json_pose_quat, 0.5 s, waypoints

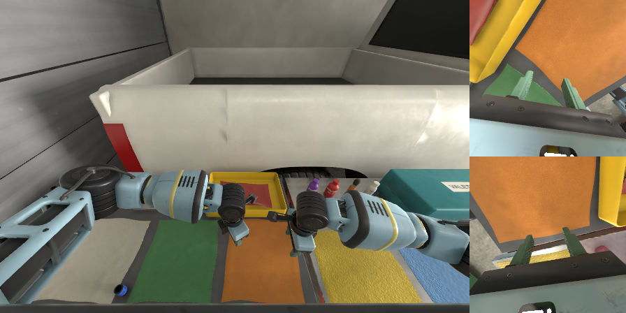R 339 -191 75, 2 0 -100, 100 -5 2, 58. L 368 4 78, 4 -1 -100, -87 -49 -3, 58. Base. Head 0 40. Camera 121 0 635, 77 0 -64, 0 -100 0
{"right": {"position": [0.339, -0.191, 0.075], "rotation": [0.008, 0.723, 0.690, 0.006], "gripper": 0.058}, "left": {"position": [0.368, 0.004, 0.078], "rotation": [0.006, -0.862, 0.507, -0.022], "gripper": 0.058}, "base": [0.000, 0.000, 0.000], "head": [-0.001, 0.697]}

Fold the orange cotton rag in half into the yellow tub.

{"right": {"position": [0.309, -0.197, 0.050], "rotation": [-0.002, 0.726, 0.688, -0.005]}, "left": {"position": [0.325, -0.004, 0.050], "rotation": [0.003, -0.683, 0.731, 0.000]}, "head": [-0.003, 0.697]}
